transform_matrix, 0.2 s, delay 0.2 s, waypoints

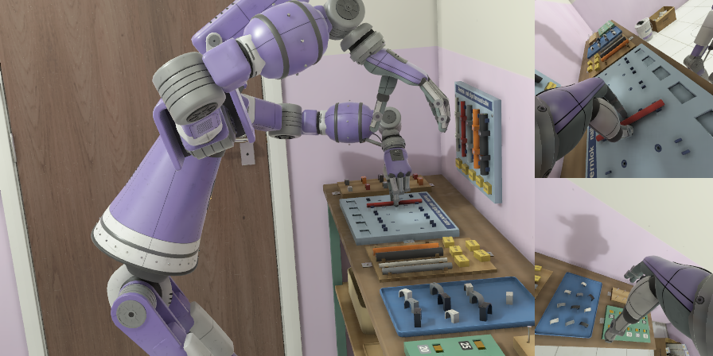R 422 -414 359, 0 0 -100, 96 -29 0, 96, tips 15 -12 123, 21 106 124, 4 106 125, -13 107 122. L 518 284 15, -1 0 -100, -3 100 0, 10, tips 15 -29 124, 15 -63 125, 6 -44 64, -10 -42 57. Base. Camera 154 -1756 626, 1 97 -25, 100 -3 -8
right matrix: 0.292 0.956 0.003 0.422 0.956 -0.292 0.003 -0.414 0.004 0.002 -1.000 0.359; gripper: 0.096; thumb: 0.015 -0.012 0.123; index: 0.021 0.106 0.124; middle: 0.004 0.106 0.125; ring: -0.013 0.107 0.122
left matrix: -1.000 -0.030 -0.005 0.518 -0.030 1.000 0.001 0.284 0.005 0.001 -1.000 0.015; gripper: 0.010; thumb: 0.015 -0.029 0.124; index: 0.015 -0.063 0.125; middle: 0.006 -0.044 0.064; ring: -0.010 -0.042 0.057
base: 0.000 0.000 0.000

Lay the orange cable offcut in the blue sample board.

right matrix: 0.290 0.957 -0.005 0.422 0.957 -0.290 0.001 -0.414 0.000 -0.005 -1.000 0.358
left matrix: -1.000 -0.030 -0.005 0.518 -0.030 1.000 0.001 0.283 0.005 0.001 -1.000 0.024; gripper: 0.014; thumb: 0.015 -0.027 0.125; index: 0.015 -0.068 0.125; middle: 0.006 -0.043 0.070; ring: -0.010 -0.041 0.065
